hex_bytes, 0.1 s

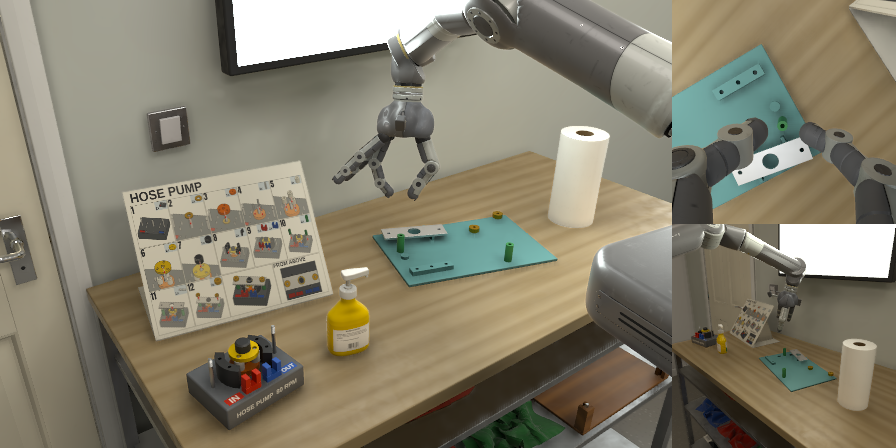R 126 538 1198, -6 97 -24, -96 1 27, 28, tips 0 -27 176, 30 125 156, 0 24 178, -30 123 158. Base. Camera 1535, -1 46 89, 100 1 0

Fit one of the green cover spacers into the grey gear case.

78B7FD8CB7EB821859D0B800800800800800800800800800800800800800800800
